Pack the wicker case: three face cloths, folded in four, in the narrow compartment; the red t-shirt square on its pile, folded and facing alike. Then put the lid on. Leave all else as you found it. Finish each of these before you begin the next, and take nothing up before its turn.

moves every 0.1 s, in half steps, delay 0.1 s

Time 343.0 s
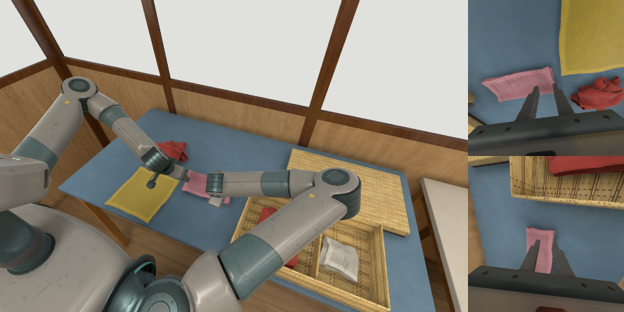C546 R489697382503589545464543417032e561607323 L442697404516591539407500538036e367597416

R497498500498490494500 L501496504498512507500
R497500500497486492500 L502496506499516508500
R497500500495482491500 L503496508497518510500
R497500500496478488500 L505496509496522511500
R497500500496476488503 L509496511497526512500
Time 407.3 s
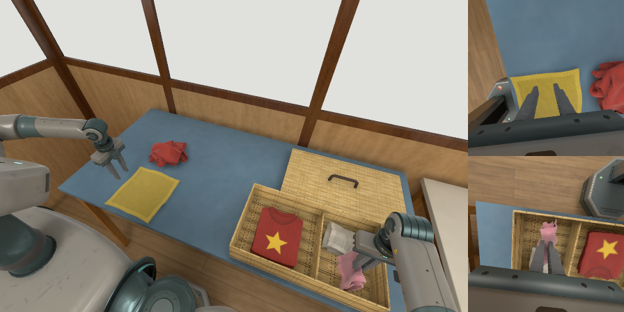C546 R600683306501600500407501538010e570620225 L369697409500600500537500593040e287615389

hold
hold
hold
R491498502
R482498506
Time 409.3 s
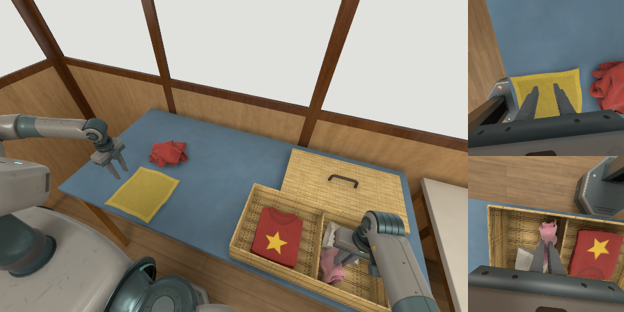C546 R589691311497600501407497538010e571620227 L369697409500600500537500593040e287615389

R500516497
R500508497
hold
hold
hold
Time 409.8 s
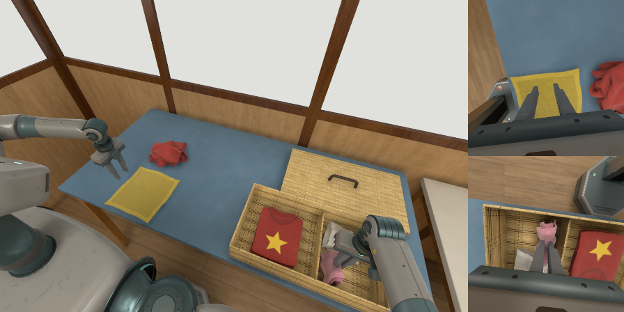C546 R589694311496600502407496538010e571620227 L369697409500600500537500593040e287615389

hold
R503500498
R509506495501500502500
R518512491501500504500
R526518488
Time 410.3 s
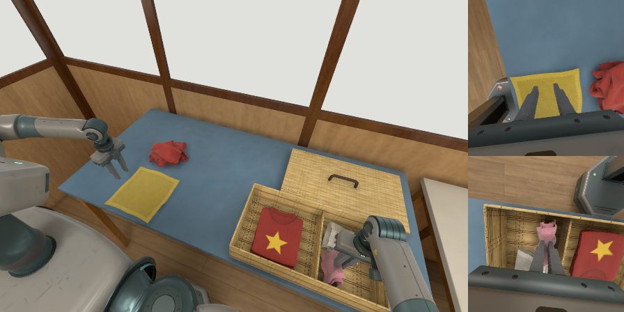C546 R591695310495600502408495538010e571620227 L369697409500600500537500593040e287615389

R529522485501500504500
R530526487502500503500
R530526487
R527526486501500502500
R526526488501500502500
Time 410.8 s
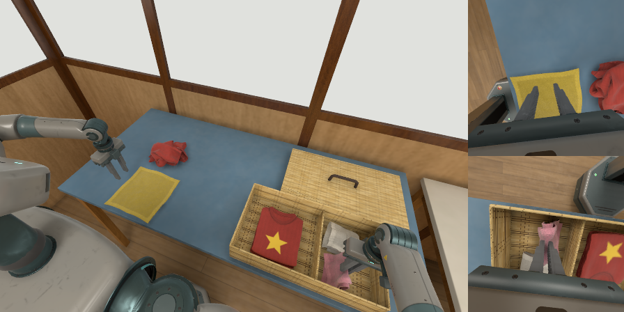C546 R598700308492600503408492538010e571620227 L369697409500600500537500593040e287615389

R523528487
R523528487501500502500
R520526490
R517526489
R514526492
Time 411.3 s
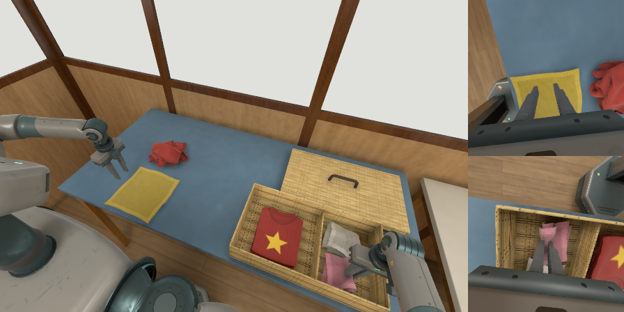C546 R602706306491600503408490537010e572621228 L369697409500600500537500593040e287615389

R511526494
R509526495
R506522495
R503516498
hold
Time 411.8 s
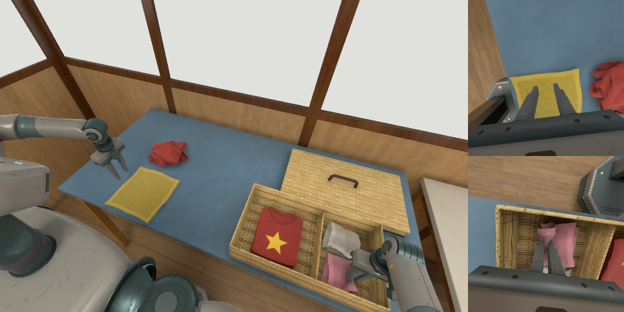C546 R605712304491600503408491538010e572621230 L369697409500600500537500593040e287615389

hold
R499498498
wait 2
R499502498501500502508
R499506498501500502510
R499508498500500500505
R499508498500500500505
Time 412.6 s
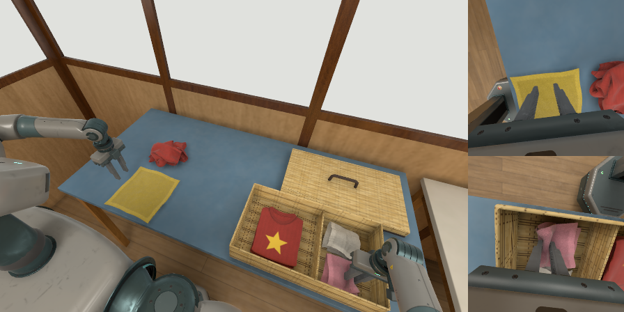C546 R605713304491599504408490537020e572622230 L369697409500600500537500593040e287615389

hold
R500502497500500500517
R505500496
R509498495500500500508
R511498494
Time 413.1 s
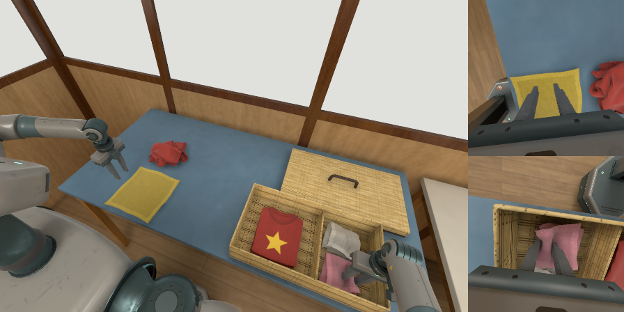C546 R605714304491599504408490537034e572622230 L369697409500600500537500593040e287615389

R509498495502500499509
R508498494
R505496496
R503490498
R502482499
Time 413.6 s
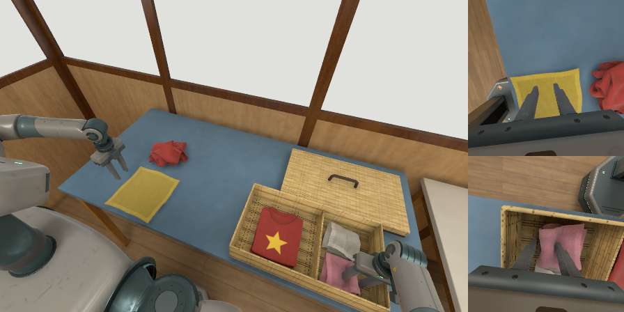C546 R607714303491599504408490537051e572622230 L369697409500600500537500593040e287615389

R499468498
R499456498
R496448498
R497444500500500500497
R494446502499496498497
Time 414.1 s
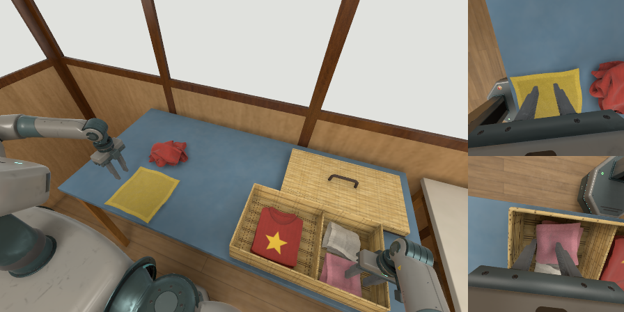C546 R608707303491599504408490537050e572621228 L369697409500600500537500593040e287615389

R488446507499492498500
R478446514499486498500
R469444522499480496500
R459442529501474494500
R453440534500470493497
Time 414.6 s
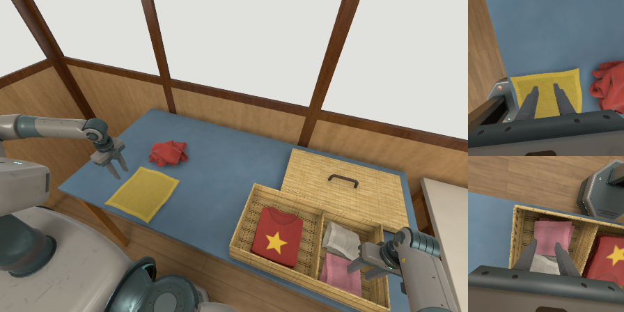C546 R604696306493600503405492529048e571620228 L369697409500600500537500593040e287615389

R447440536500466493500
R444442538500464493500
R445446540500464493500
R446450539498464494497
R451456535499468496500
